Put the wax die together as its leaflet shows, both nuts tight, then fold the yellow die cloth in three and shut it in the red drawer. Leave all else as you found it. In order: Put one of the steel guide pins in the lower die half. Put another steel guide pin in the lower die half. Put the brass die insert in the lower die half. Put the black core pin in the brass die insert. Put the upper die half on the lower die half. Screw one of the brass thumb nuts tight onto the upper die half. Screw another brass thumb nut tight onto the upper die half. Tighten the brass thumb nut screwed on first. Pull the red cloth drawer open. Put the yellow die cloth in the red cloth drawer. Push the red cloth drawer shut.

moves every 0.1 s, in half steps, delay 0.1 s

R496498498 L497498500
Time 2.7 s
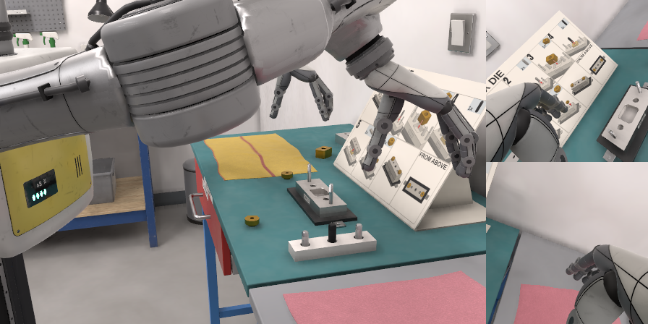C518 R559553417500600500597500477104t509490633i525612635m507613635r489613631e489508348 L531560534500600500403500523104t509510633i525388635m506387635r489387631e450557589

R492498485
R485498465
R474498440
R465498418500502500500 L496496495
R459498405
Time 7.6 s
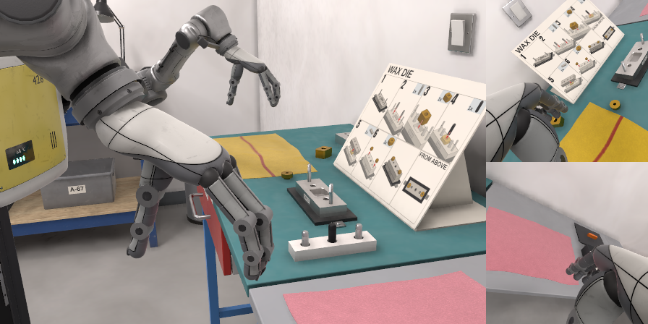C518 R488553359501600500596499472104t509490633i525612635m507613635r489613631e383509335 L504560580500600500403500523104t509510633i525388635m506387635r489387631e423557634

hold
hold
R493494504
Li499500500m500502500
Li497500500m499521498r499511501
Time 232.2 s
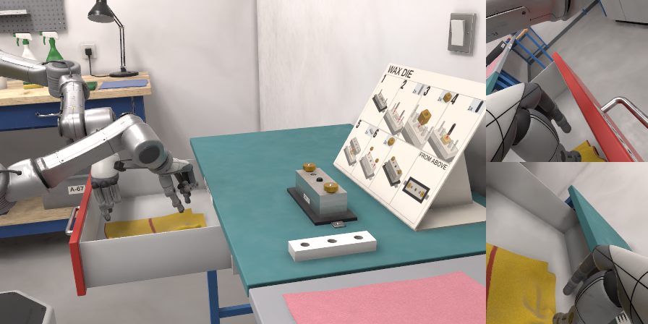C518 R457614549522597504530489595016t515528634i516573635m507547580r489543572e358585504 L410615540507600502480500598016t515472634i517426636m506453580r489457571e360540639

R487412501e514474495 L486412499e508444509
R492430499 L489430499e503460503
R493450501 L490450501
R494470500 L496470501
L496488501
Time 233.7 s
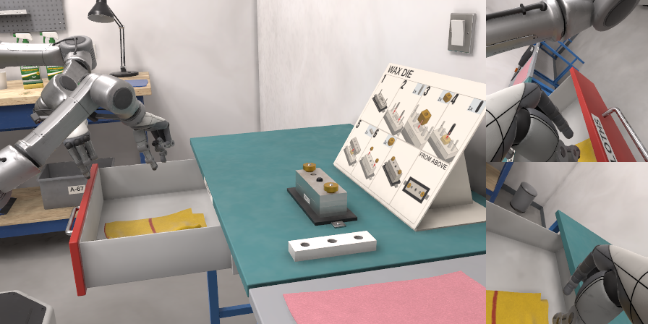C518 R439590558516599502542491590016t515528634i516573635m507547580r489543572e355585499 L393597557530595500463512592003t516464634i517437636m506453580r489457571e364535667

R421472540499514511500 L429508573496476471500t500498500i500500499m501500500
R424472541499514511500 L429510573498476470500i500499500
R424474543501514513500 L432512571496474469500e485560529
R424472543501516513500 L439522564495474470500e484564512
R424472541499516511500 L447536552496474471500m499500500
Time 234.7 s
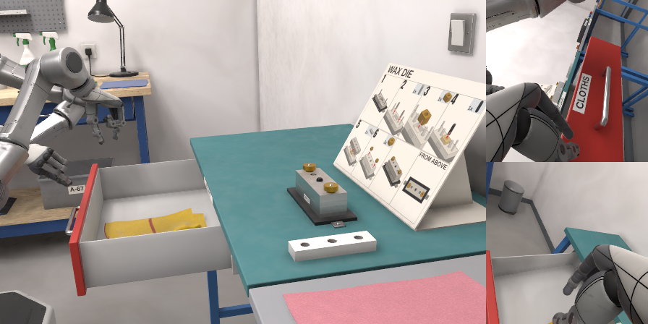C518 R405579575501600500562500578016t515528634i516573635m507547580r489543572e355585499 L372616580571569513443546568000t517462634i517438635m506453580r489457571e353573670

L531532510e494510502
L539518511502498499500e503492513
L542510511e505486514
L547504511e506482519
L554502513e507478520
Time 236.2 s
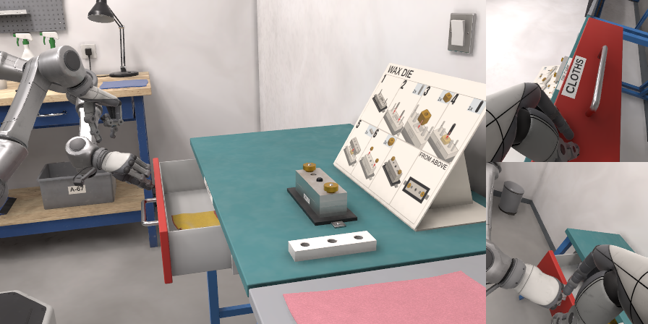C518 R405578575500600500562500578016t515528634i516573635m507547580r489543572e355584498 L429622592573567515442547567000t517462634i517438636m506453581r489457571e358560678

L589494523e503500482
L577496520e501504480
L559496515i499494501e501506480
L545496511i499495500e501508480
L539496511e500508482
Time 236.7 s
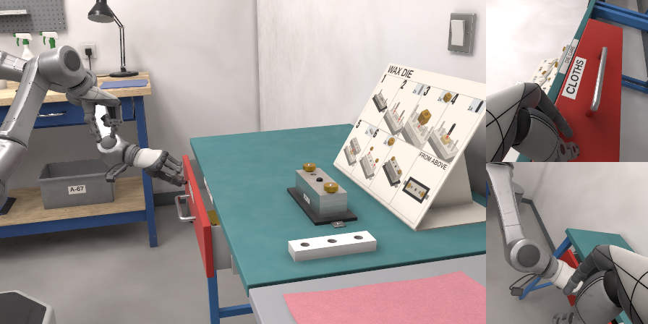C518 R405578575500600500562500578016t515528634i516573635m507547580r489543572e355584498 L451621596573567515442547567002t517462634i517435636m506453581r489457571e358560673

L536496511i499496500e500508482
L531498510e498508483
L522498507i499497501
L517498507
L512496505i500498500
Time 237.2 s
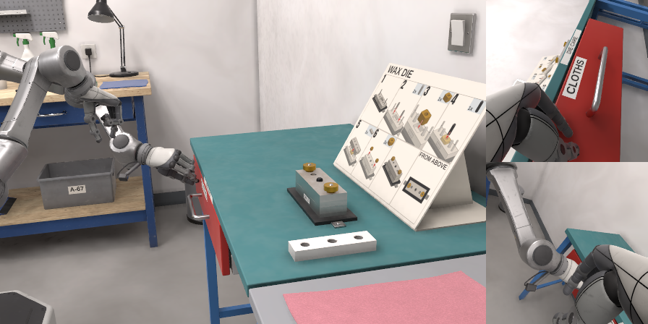C518 R405578575500600500562500578016t515528634i516573635m507547580r489543572e355584498 L459621598573567515442548567002t517462634i517435636m506453581r489457571e358561670

L508496503i500499500
Li499499500
L502500506i499497501
hold
hold
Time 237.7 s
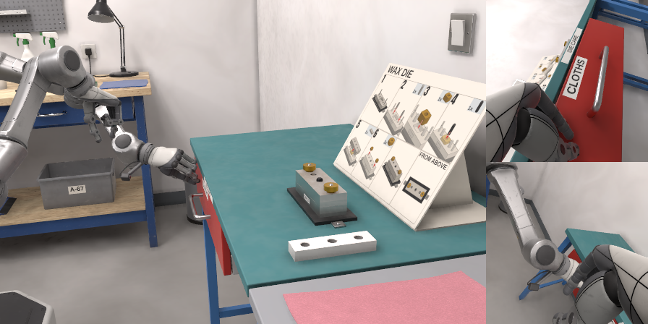C518 R404578575500600500562500578016t515528634i516573635m507547580r489543572e355584498 L459621598573567515443548567000t517462634i518439635m506453580r489457571e358561669

L501498504i499495502
hold
R498500504 Li498494502
hold
Li498493502
hold
Li498492502
L493498504t500503500i498488501
L477498499t499506500i497484501
L454494493t498509500i497480500
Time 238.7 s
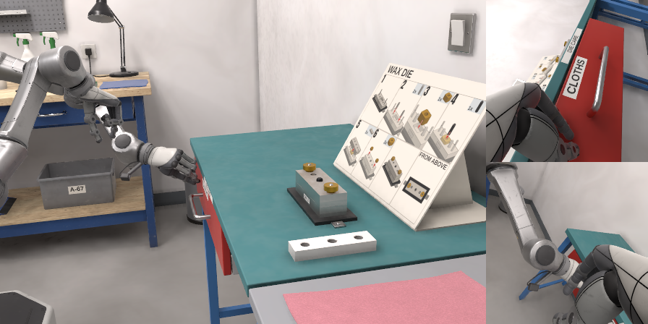C518 R405579576500600500562500578016t515528634i516573635m507547580r489543572e355584498 L459621598573567515442548566003t516463634i517434636m506453581r489457571e358561671

L430488490t498511500i499486499e501482531
L415476492t498511500i500494499e503474537
L411462496t498511500i501497500e503470540
L412452500i501499500e502466541
L416444505e502460538
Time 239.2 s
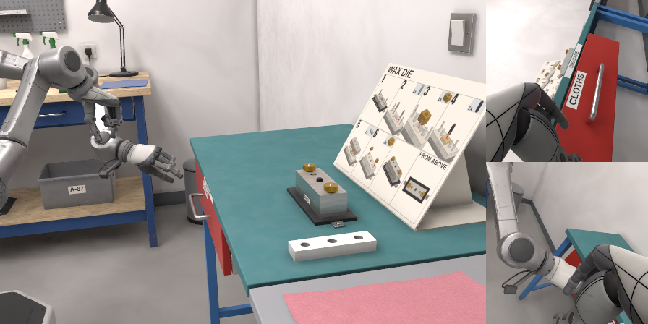C518 R405579576500600500562500578016t515528634i516573635m507547580r489543572e355584498 L440616596573567515443548566028t514479634i516417636m506453580r489457571e359554681

L423442507e501462534
L430446506e500466530
L443456505e500474518
L457468503e501482510
L473480503e499490508
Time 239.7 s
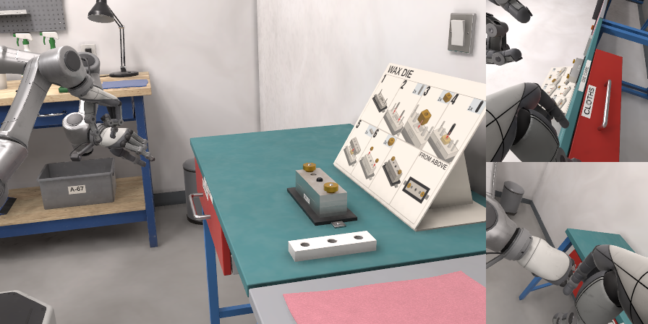C518 R405579576500600500562500578016t515528634i516573635m507547580r489543572e355584498 L424604598573567515443548566031t513482634i516417635m506453580r489457571e359547688

Le500496503
hold
hold
hold
hold
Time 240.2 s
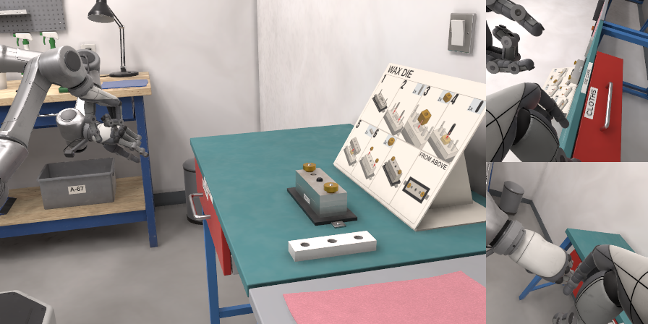C518 R405579576500600500562500578016t515528634i516573635m507547580r489543572e355584498 L421601598573567515442548566031t513482634i516417635m506453580r489457571e359545689

hold
hold
hold
hold
hold
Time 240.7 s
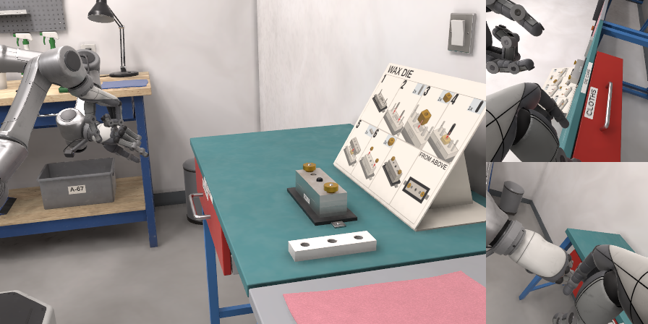C518 R405579576500600500562500578016t515528634i516573635m507547580r489543572e355584498 L421601598573567515442548566031t513482634i516417635m506453580r489457571e359545689

done
